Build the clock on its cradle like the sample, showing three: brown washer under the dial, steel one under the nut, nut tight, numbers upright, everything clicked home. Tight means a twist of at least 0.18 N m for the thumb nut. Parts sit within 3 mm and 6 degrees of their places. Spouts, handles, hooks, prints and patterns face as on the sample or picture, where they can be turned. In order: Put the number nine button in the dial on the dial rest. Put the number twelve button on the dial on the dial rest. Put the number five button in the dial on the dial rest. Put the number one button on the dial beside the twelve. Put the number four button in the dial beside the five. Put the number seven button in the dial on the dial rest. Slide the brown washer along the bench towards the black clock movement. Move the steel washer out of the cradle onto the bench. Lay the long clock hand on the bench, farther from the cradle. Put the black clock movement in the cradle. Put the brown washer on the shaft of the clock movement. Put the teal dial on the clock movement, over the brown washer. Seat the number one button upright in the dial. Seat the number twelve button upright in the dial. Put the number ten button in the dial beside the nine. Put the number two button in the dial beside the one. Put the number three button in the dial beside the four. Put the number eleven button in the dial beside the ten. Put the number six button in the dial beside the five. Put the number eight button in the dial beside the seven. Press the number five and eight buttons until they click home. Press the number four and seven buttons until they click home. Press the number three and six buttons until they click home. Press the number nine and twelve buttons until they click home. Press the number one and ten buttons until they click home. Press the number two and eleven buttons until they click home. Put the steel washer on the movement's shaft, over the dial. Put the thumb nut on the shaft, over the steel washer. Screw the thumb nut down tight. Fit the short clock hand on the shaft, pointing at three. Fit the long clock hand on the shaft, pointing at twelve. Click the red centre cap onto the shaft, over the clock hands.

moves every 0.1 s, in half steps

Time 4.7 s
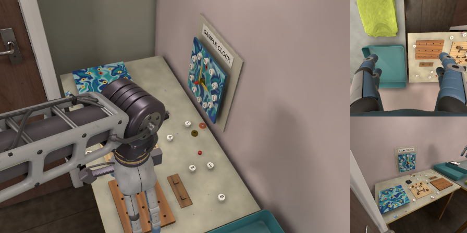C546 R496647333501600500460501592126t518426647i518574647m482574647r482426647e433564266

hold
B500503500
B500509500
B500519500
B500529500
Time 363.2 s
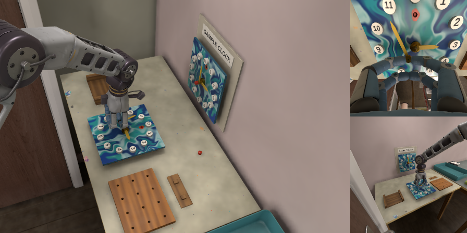C546 R469712440488599497534501406008t518488631i518512631m482506630r482494630e432596379

R512500495509526490500
R512500495509526490500
R512500495509526492500
R512502495511528493500
R511500497511528491500
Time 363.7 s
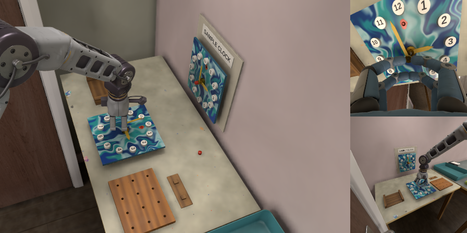C546 R472712440496600507512508401008t518488631i518512631m482506630r482494630e431592375

R508500496509522492500
R503502499
R502504501
R500506500
R500506500
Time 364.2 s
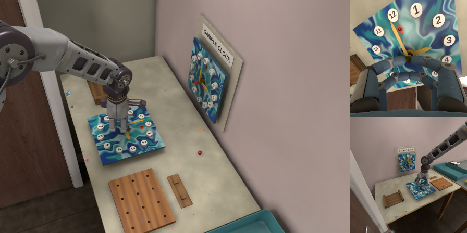C546 R474713439500599511503511401008t518488631i518512631m482506630r482494630e430590373

R500506500
R500508500
R500510500
R500512500
R500500500
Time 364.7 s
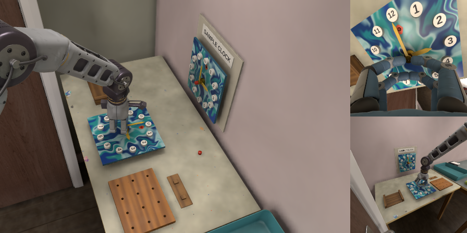C546 R474714439500599511503511401008t518488631i518512630m482506630r482494630e431591374

hold
hold
hold
hold
hold
R500496500
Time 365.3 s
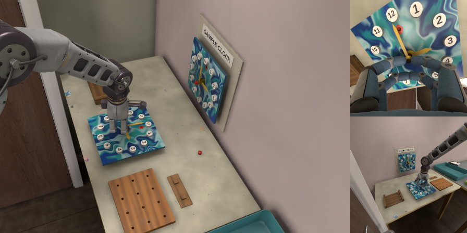C546 R474714439500599511503511401008t518488631i518512631m482506630r482494630e431591374

R500492500
R500488500
R500490500
hold
R500498500
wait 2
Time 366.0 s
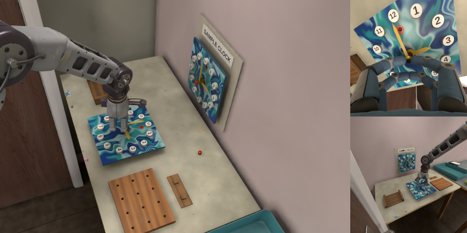C546 R474712439500599511503511401008t518488631i518512631m482506630r482494630e430590373

R500492500497496501500
R500486500495488503500
R497480501489476507500
R496480501486466510500
R491494501486460512500
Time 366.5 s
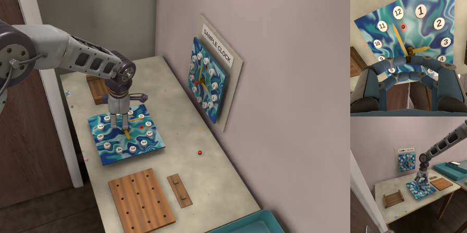C546 R473709439496600506514507401008t518488631i518512631m482506630r482494630e431591374

R487510500487460513500
R490520499490470511500
R496516499493482508500
R500510500497492503500
hold
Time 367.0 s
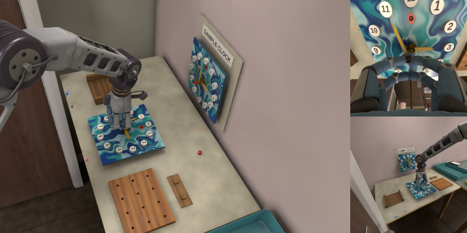C546 R471711439487599495538500408008t518488631i518512631m482506630r482494630e433596378

hold
R500500500500500500500
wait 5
R502500501502506494500
R502502501504514487500
R502502501507522479500
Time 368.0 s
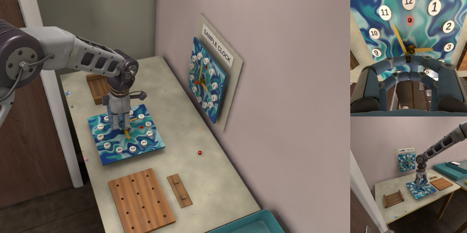C546 R471711439491600497535500406008t518488631i518512631m482506630r482494630e432595378

R504504499507526477500
R504504499506528475500
R504506499506528475500
R504504501506526475500
R504504499508526475500
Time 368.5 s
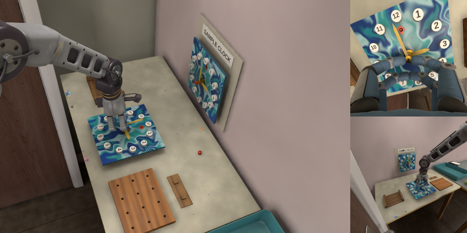C546 R473712439511599502512501401008t518488631i518512631m482506630r482494630e427590376

R502504501506520481500
R500504500
hold
R500506500
R500506500
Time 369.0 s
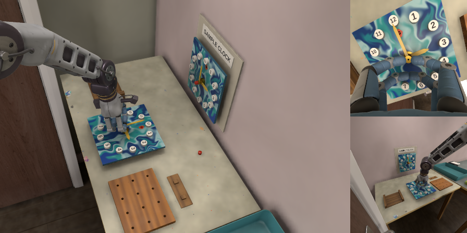C546 R474714439520598504504503400008t518488631i518512631m482506630r482494630e424590376

R500508500
R500506500
R500508500
R500510500
R500512500
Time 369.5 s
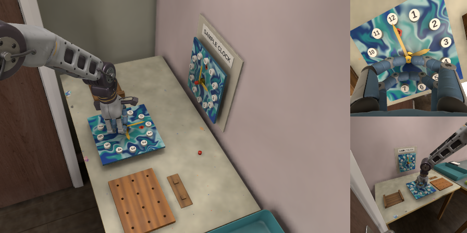C546 R474716439520598503504503400008t518488631i518512631m482506630r482494630e425591377

R500510500
R500506500
R500504500
hold
R500502500500502500500
hold
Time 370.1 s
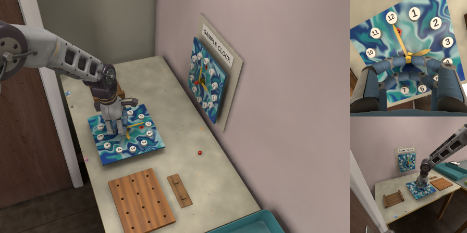C546 R474717439520598504503503400008t518488631i518512631m482506630r482494630e425591378

hold
R500504500t500505497i500491495m500493496r500508496
R500506500t500508495i500486492m500488493r500512493
R500508500t500510493i500483489m500485490r500515490
R501512498
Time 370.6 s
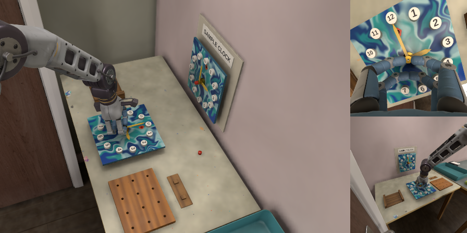C546 R474717439520598503503503400008t518488630i518512631m482506630r482494630e425591378

R501516498
R501518498i500483490
R499520497
R499520497
R499520497
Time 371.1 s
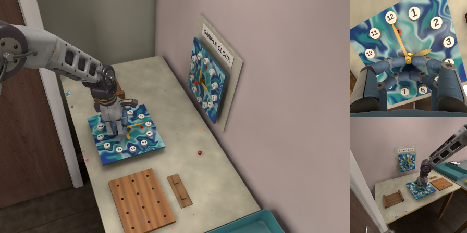C546 R474718439521598504503503400009t518487629i518512629m482506630r482494630e425592378

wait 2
R499514497
R501508498
R500506500
R500504500t500508496i500487494m500488492r500512492
Rt500503499i500495498m500496498r500504498
Rt500499500i500500499m500500501r500500501
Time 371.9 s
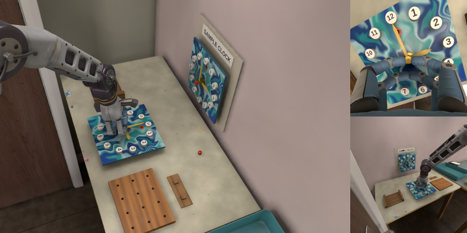C546 R474718439521598503503503400009t518488629i518512629m482506630r482494630e425592378

Ri500501500m500501500r500499500
Rt500498500
Rt500498500i500502500m500501499r500499499
Rt500496500i500504500m500503499r500497499
R500500500t500493501i500508501m500508500r500492500
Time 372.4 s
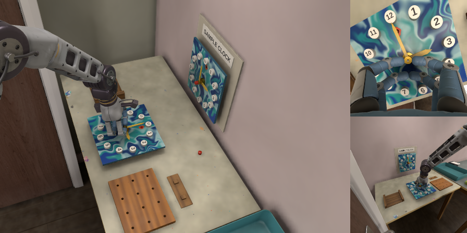C546 R474718439520598503503503400015t518484629i518515629m482509630r482491630e426592378

Rt500495501i500506501m500510500r500490500
Rt500498501i500503501
Rt500501501i500500501
Ri500499501
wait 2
R500486500500502500500
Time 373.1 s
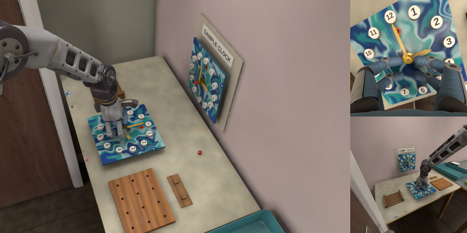C546 R474718439520598503503503400021t518481630i518519630m482518630r482482630e426592378

R507474498501504503500m500501500r500499500
R538468493504512506500
R575476489505520510500
R609486481506526514500
R629494479505530516500
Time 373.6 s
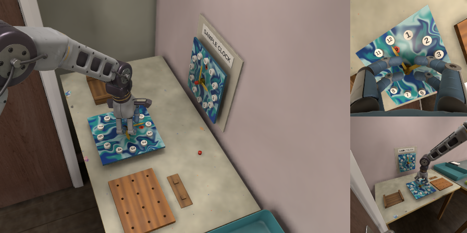C546 R486712437514599504490506401021t518481630i518519631m482519630r482481630e432593375

R640500476506534519500
R640500478506536519500
R640500476505536518500
R638500477503534518500
R633506478503532518500
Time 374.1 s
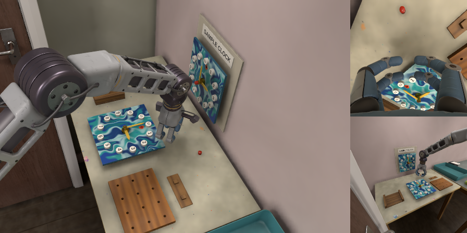C546 R520712431500600506460506408021t518481630i518519631m482519630r482481630e455609372

R622512481503530516500
R593528484502526513500
R560542490501522511500
R530544497499516508500
R515536499499510504500
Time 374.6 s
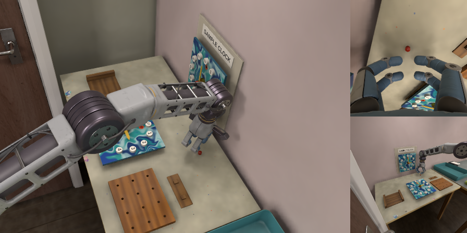C546 R540718427490599508442501418021t518481630i518519631m482519630r482481630e471634371

R504520501
hold
R500502500
hold
R500500500
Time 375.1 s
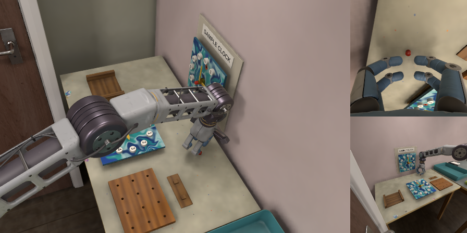C546 R541722427489599508440500420021t518481630i518519631m482519630r482481630e472637371

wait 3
R500502500
R500508500
R500512500
R500514500
R499512502
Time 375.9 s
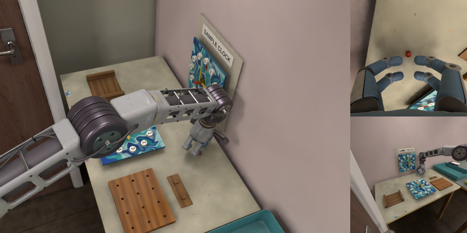C546 R541724427489599508440500420021t518481630i518519631m482519630r482481630e472637371

R499512502
R499512502
R500512500
R500512500
R500512500
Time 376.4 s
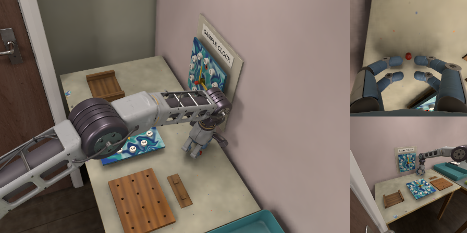C546 R541727427489599508440500420021t518481630i518519631m482519630r482481630e472639372

R500512500
R500510500
R500508500
R500506500
R500506500
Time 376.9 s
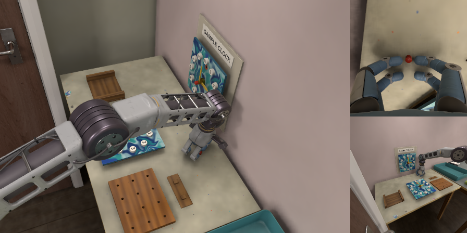C546 R541729427489599508440500420021t518481630i518519631m482519630r482481630e472640372

R500506500
R500506500
R500500500i500501500
hold
Rt500499501i500501501
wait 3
Rt500503500i500497500m500498500r500502500
Rt500505500i500495500m500495500r500505500
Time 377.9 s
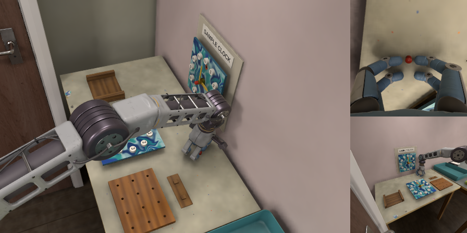C546 R541730427489599508440500420021t518482631i518519631m482518630r482481630e472640372

hold
Rt500504500i500495500m500495500r500505500
Rt500503500i500495500m500495500r500505500
Ri500495500m500495500r500505500
Rt500498500i500501500m500495500r500505500
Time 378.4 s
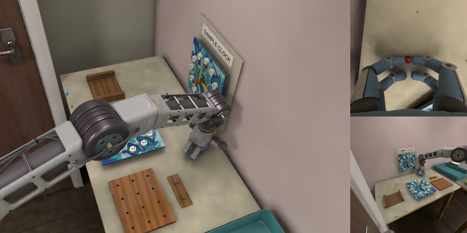C546 R541730427489599508440500420010t518487631i518513631m482511630r482489630e472640372

Rm500495500r500505500
Rm500495500r500505500
Rt500501500i500499500m500499500r500501500
Rt500504499i500495498m500497498r500503498
Ri500494497m500497497r500503497
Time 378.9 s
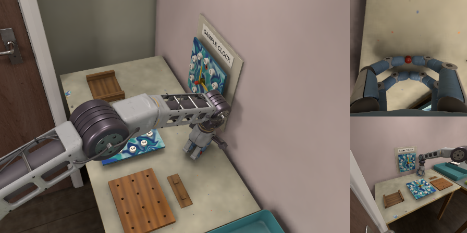C546 R541730427489599508440500420012t518486631i518513631m482507631r482493631e472640372

Ri500495498m500497498r500503498
Rt500503499
hold
hold
R498488499m500497499r500503499
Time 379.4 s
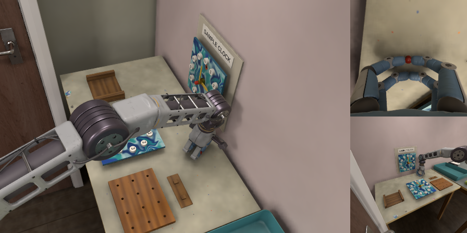C546 R541730427489599508440500420009t518487631i518512630m482506630r482494630e473640372

R494476500500496500500
R467464506500492500500i500495498
R435466513500488500500t500503498
R401464519500484500500
R384470519500482500500
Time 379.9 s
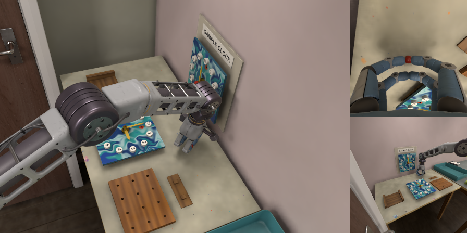C546 R530722429489599508446500416009t518487630i518512630m482506630r482494630e466626373

R372472524500480500500m500496498r500504498
R372472524500478500500i500494498
R372472524499478502500t500504498
R372470524499478502500i500494497
R372472524499478502500m500495497r500505497
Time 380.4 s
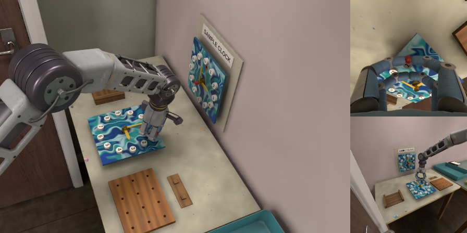C546 R501716435488599506461500408008t518487630i518512631m482506630r482494630e448605375

R374474524500478500500i500493497
R386478520499482502500
R404484517499486502500
R436500511499490502500
R464510507500492500500
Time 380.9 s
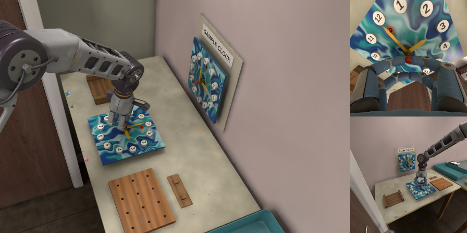C546 R473711440487599503476500403008t518487630i518512631m482506630r482494630e434595376

R489512503
R495504503
hold
R500500500
hold
hold
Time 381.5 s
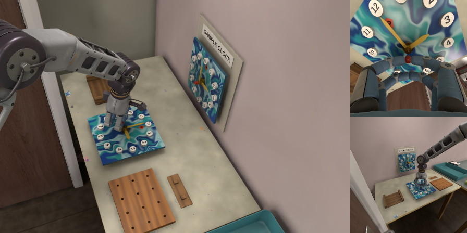C546 R470713441487599503478500402008t518487630i518512631m482506630r482494630e433595377

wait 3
R502500501
R504500499
R507500498
R509500497
R509502497501500503500
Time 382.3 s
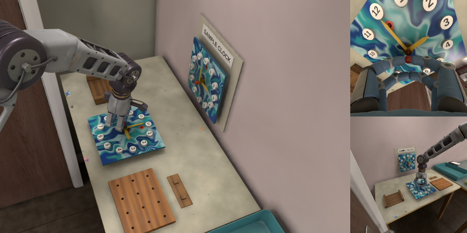C546 R472712441487599503478500402008t518487630i518512631m482506630r482494630e434595377

R509502499
R507502498
hold
R503504499
R502506501
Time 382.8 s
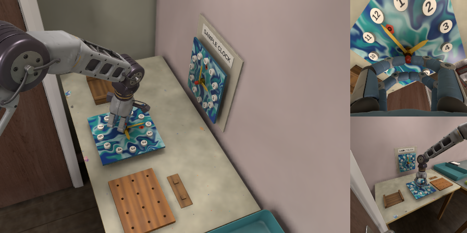C546 R473713440486599504478500402008t518487630i518512631m482506630r482494630e435596377

R500506500
R500506500
R500506500
hold
R500502500
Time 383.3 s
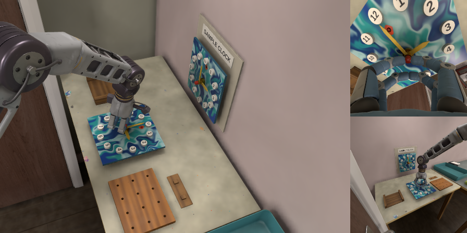C546 R473715440486599504478500402008t518487630i518512631m482506630r482494630e436597377

R500502500
R500504500
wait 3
Rt500502499i500497498m500498499r500502499
Rt500501500i500499500m500499500r500501500
Rt500499500i500501500m500501500r500499500
hold
Rt500499500i500501500m500501500r500499500
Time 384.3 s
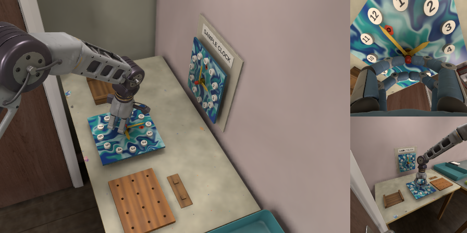C546 R473715440486599504478500402010t518486631i518513631m482507630r482493630e436597378

Rt500498500i500501500m500501500r500499500
Rt500495500i500505500m500505500r500495500
Rt500495500m500508500r500492500
Rt500498500i500503500
Rt500501500i500500499
R499496502t500503500i500499500
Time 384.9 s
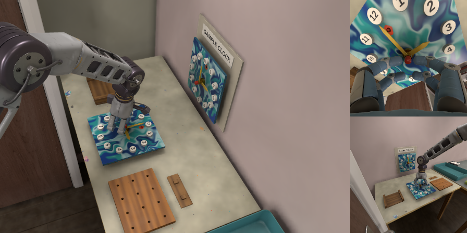C546 R473715440486599504478500402019t518482631i518517631m482515630r482485630e436597378

R499488502t500502500
R499482502t500505500i500497500m500497500r500503500
R500480500t500505500i500495500m500495500r500505500
R500486500t500505500i500495500
Rt500504500i500495500m500495500r500505500
